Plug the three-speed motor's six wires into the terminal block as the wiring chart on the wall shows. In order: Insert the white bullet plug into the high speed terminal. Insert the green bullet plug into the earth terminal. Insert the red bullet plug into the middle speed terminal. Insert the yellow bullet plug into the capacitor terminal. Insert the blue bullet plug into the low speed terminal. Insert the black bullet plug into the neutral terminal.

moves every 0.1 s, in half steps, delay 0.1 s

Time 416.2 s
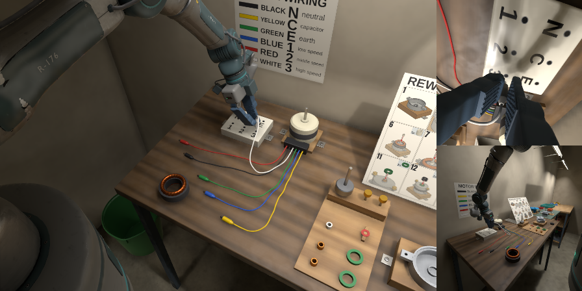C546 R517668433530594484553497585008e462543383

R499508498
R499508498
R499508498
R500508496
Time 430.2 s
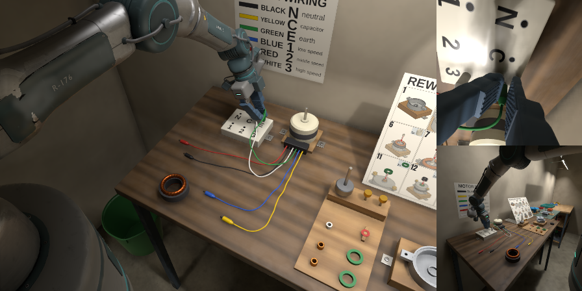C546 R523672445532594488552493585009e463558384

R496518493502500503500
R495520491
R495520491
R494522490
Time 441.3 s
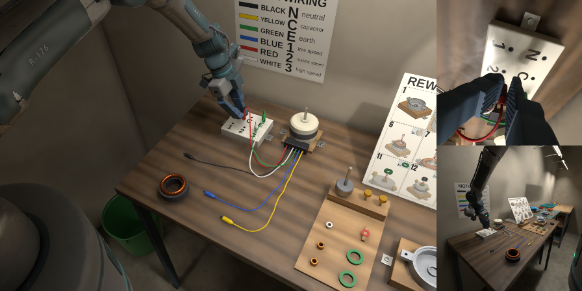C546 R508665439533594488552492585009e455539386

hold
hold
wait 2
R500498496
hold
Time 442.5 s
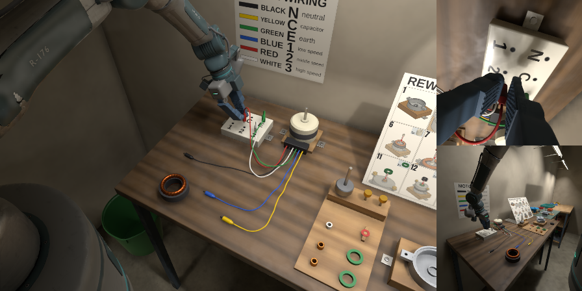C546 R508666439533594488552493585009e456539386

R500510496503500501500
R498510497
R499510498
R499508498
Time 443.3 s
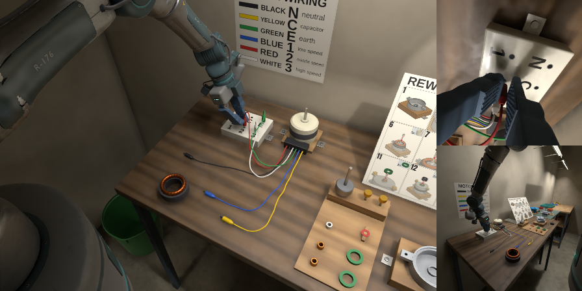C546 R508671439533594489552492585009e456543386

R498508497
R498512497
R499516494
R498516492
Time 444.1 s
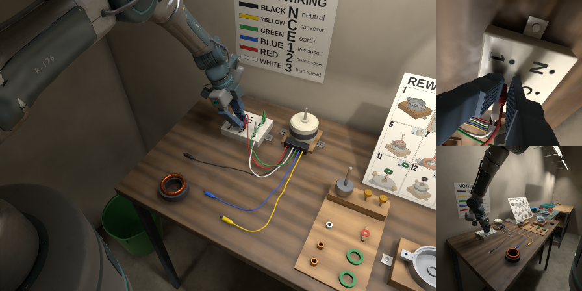C546 R508673439533594489552491585009e456545387

R496528489499500503500
R496532489
R495536487
R501498497499500503500
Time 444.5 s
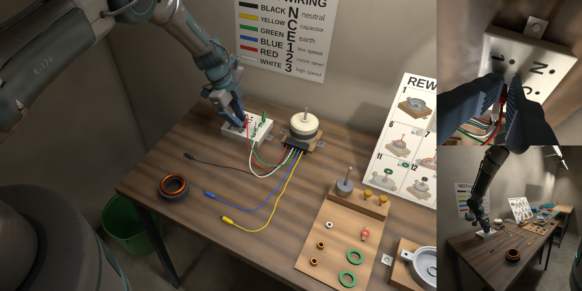C546 R508673439534594490552491585009e456546387

hold
hold
hold
hold
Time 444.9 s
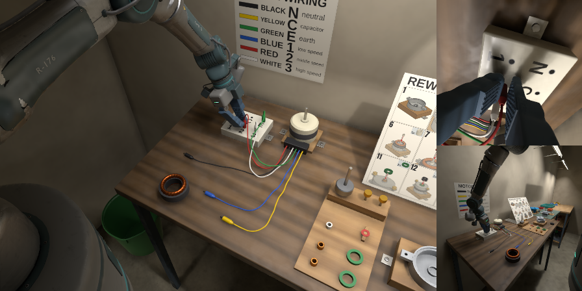C546 R508673439533594489552492585009e456545386

hold
R499496494
R499494494
hold
hold
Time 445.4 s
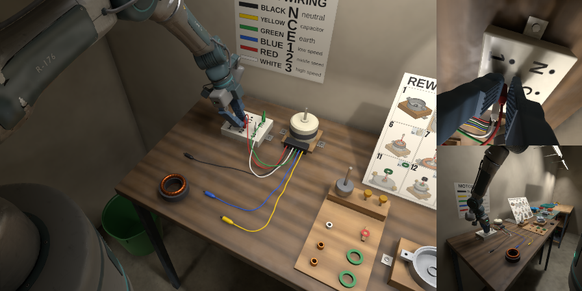C546 R508673439533594489552492585009e456545386

R500496496500500500500
hold
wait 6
R500496496500500500510
R500496496500500500507
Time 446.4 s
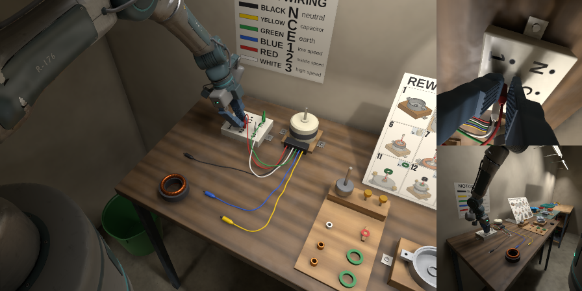C546 R508673439533594490552492585009e456544386

hold
R500496496
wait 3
R501496497
R501494497
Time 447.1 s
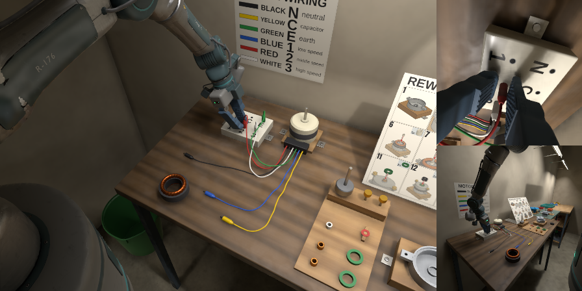C546 R508673439533594489552492585016e456544386

R497488499
R492478502
R482462505
R474446503499500503500
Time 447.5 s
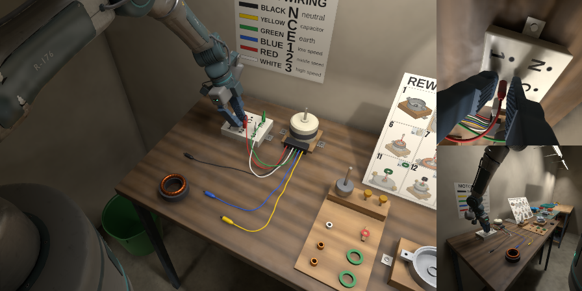C546 R506669440532594489552492585016e455541386

R467428496504500507500
R467422479509500516500
R471424457516500523500
R478434437520500530500
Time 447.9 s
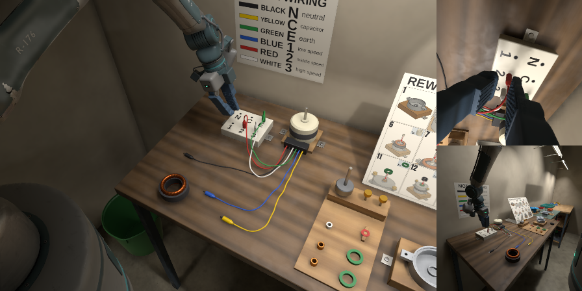C546 R500655436524597495552491585016e454523381

R485450421521500534500
R491466411522498536500
R495480404520498537500
R499490402522500536500
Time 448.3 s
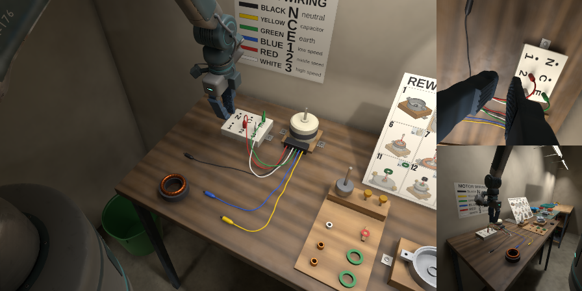C546 R497647422503600509553491584016e460510370

R502498402522500536500
R504506401521498534500
R503510403520498534500
R503516404522498534500
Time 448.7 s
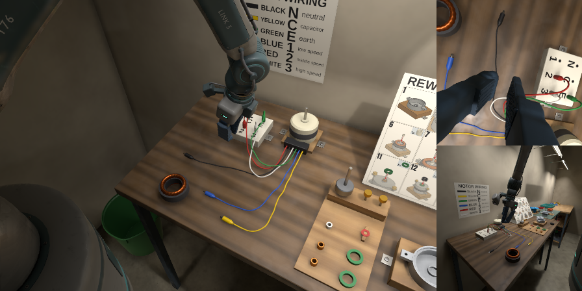C546 R497648402479595524555491583016e473505355

R504520404521498534500
R502524406521498534512
R503528409522498534500
R501532410521500535500
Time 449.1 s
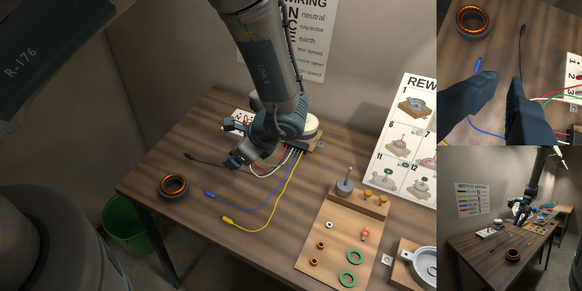C546 R499652382457582537556492582016e489512341

R499538411521500533500
R497542415521498533500
R493548424521498533500
R489550436521498532500
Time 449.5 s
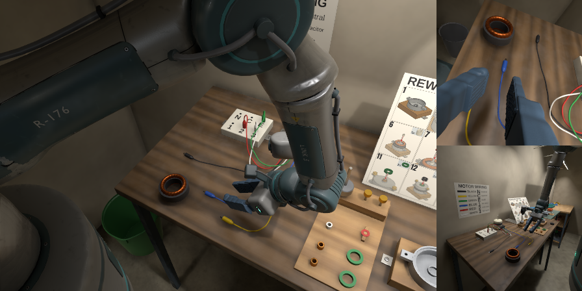C546 R499662362437560550558493581028e506536321

R486548455522498533500
R483544476519498530500
R484532491514498523500
R487518501509500516500
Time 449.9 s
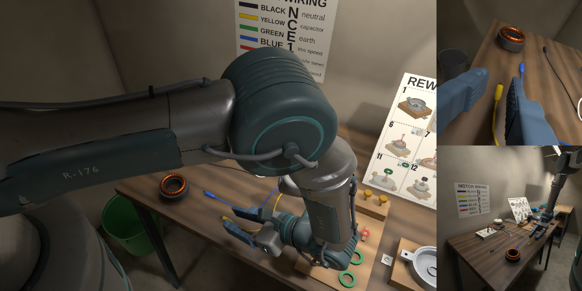C546 R497671356426537555558494581028e511559314

R493506502
hold
hold
hold
hold
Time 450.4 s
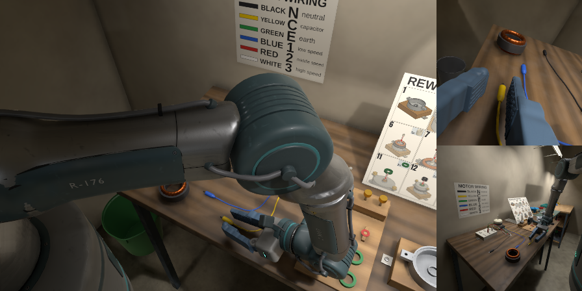C546 R496672356425534556558495581028e511563313

R496498502
R494498503
R496498504
hold
hold
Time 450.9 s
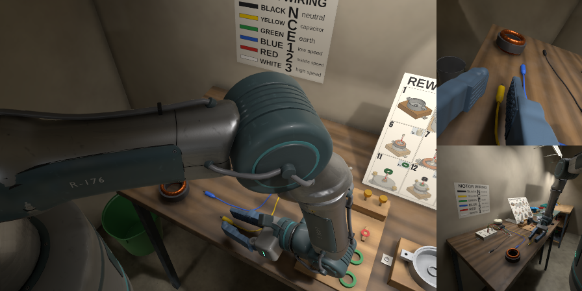C546 R496672357425534556558495581028e511562314

hold
R493506502501498499488
R488516508
R482522511
R482522511500500500500
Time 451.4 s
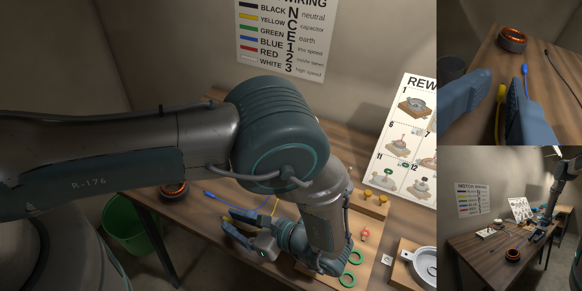C546 R495675358424534556557494582016e511564315

R485518508
R489512506
hold
hold
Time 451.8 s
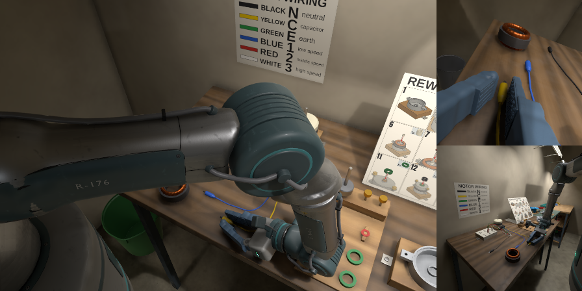C546 R493678359424534556557494582016e510568317

R496498502500500500484
hold
hold
hold
hold
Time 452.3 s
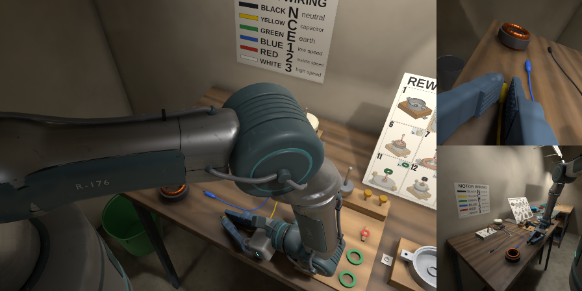C546 R493678360424534556557494582009e510568317

hold
R499490501
R499478504
R502460518495500493500
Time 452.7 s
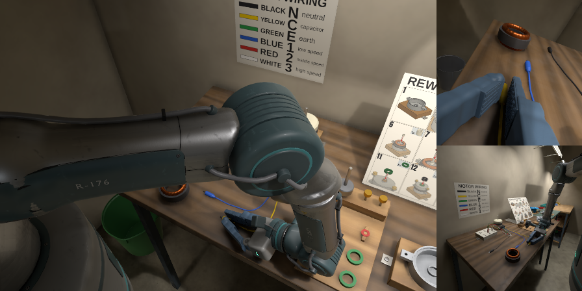C546 R493678360424534556557494582008e510566317

R508446536492500485500
R514436557484500476500
R519432572480502470500
R521434582478502466500
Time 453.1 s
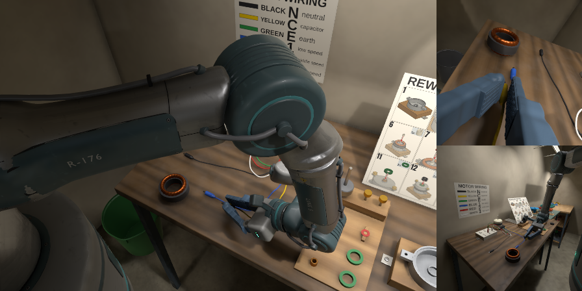C546 R494669367428544554557493582008e508552323

R520440585479502466500
R523446590479500466500
R522450591479502466500
R522456594478502466500
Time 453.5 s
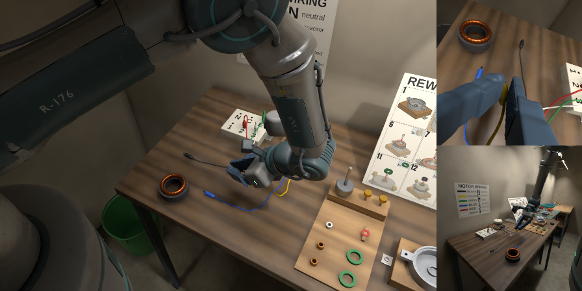C546 R500655387444571544556493583008e495524340

R522460596480502466500
R523464598480502467500
R524470596479502465500
R524476599480502465500
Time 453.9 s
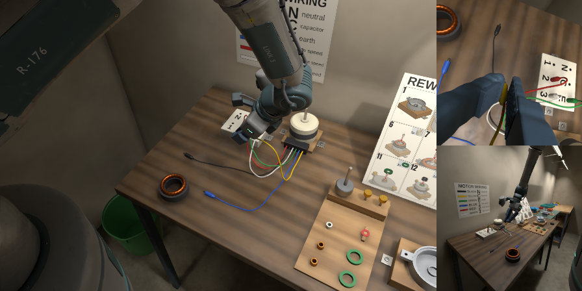C546 R504648404461586534555493583008e485516350

R523482600479502466500
R523490600479502466500
R522500601480502465500
R522516597480500466500
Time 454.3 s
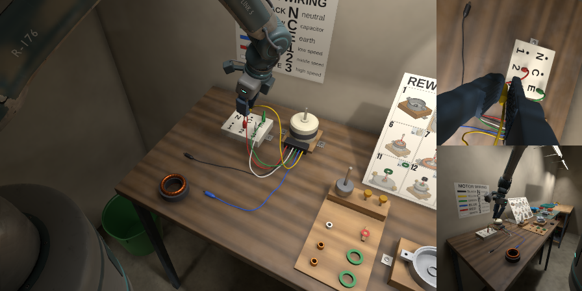C546 R509645425483597519554493584008e474516363

R521532591478500464500
R518552575478502464500
R510566556480502463500
R504568532480502465500
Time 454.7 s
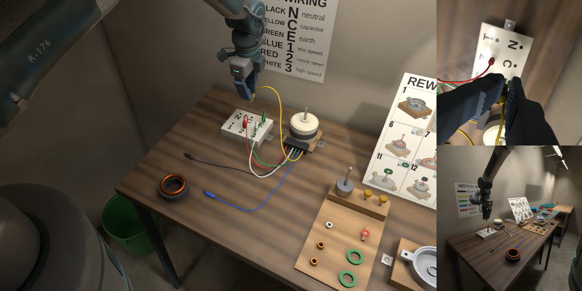C546 R514651445507600504553493585008e466532378

R502558515480502465500
R501540502485500474500
R500526496490500483500
R500512493495500491500
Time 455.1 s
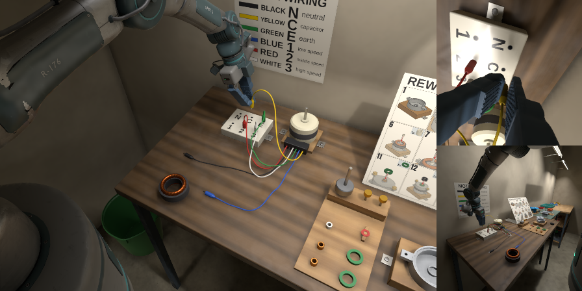C546 R514663451531595490552492585008e457550387

hold
hold
hold
hold
hold
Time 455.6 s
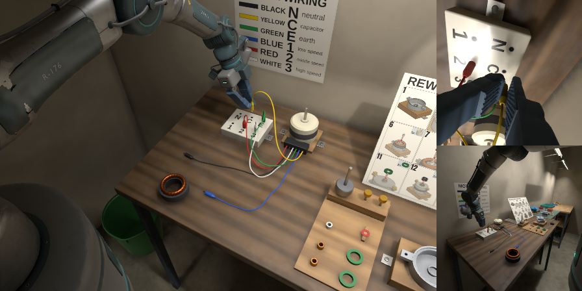C546 R514665451533594489552492585008e457551387

R499498491
hold
R500496493
hold
hold
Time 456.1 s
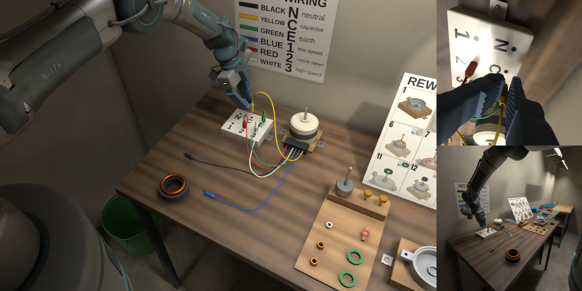C546 R514665450533594489552492585008e457551387

hold
R500500496
R499506498
R499508498
R499508498
R499508498
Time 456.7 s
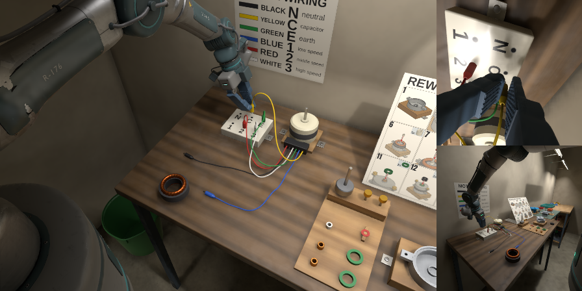C546 R515666450533594489552492585008e457552387

R498510497
R498510497
R501508497500500500500
R501508497
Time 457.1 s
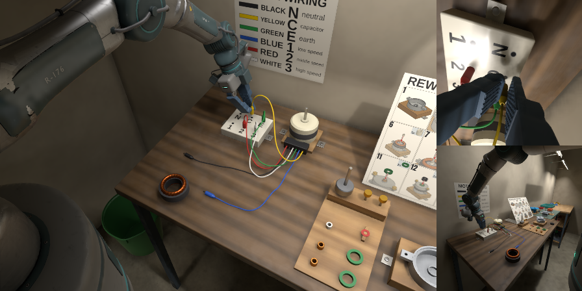C546 R514669450533594489552492585008e457554387

R500508496
R498508497
R498506497
R498508497
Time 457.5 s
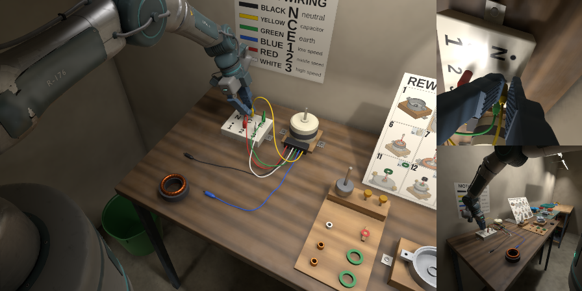C546 R514671450533594488552492585008e457557387

R500512496
R499514494
R498516492
R498520492
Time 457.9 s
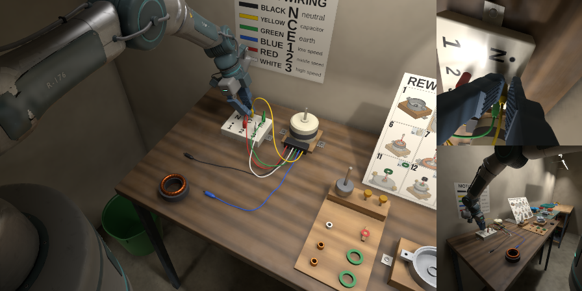C546 R514672450533594488552492585008e457559387

R497524490
R497528490
R496530489
R496528489
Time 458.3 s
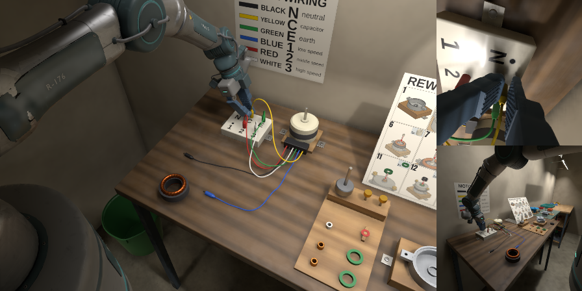C546 R514673450534593489551492585008e457560387

R495532487
R495536487
R500498500500500500500
R500498496499502503500
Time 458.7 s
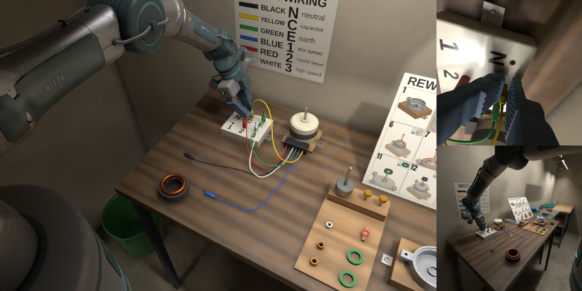C546 R514673450534593489551491586008e457560387

hold
hold
hold
hold
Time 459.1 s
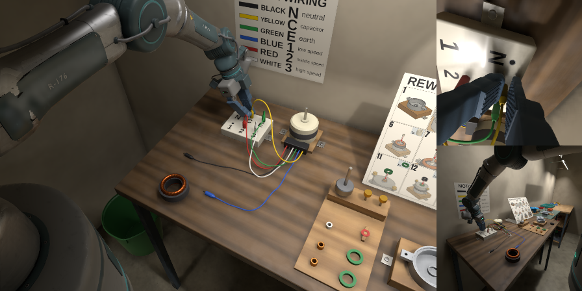C546 R514673450533594488552492585008e457559387

R499496494
R499494494
R499494494498500501500
hold
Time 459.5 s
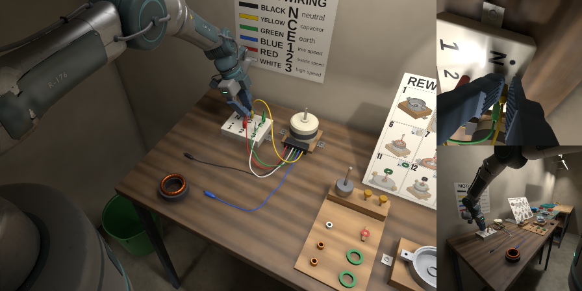C546 R514673450533594489552492585008e457558387

hold
R500494496500500500510
R500494496500500500507
hold
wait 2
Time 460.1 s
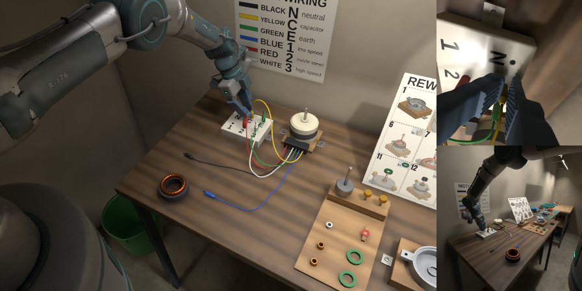C546 R514673450533594488552493585011e457559387

hold
R499498494
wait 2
R500498496
R500496496
R496490498
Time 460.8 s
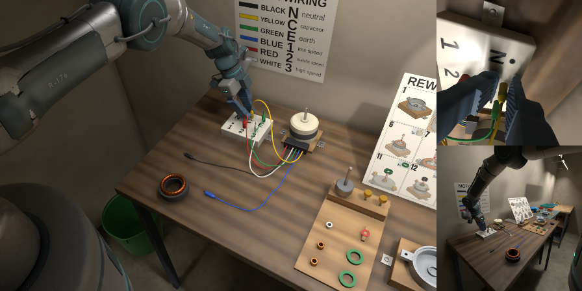C546 R514673450533594488552493585015e457559387

R491482501
R482466501
R475450501501500502500
R468436493504500507500
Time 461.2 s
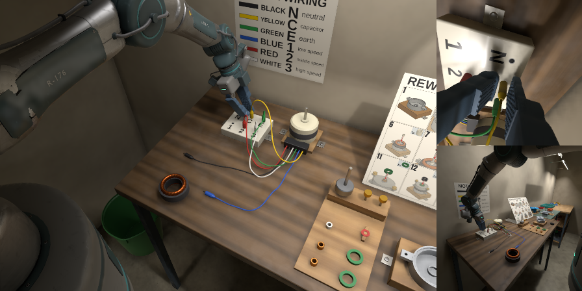C546 R513670451533594488552493585015e456556388

R464430482509500516500
R465434463516500523500
R468442445520500530500
R471456429522498534500
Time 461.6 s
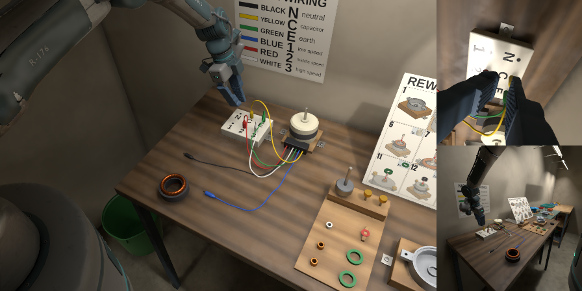C546 R505656446522598496552492585015e457530382

R474468421521498537500
R476482415520498537500
R479490416522500536500
R482496412522500536500
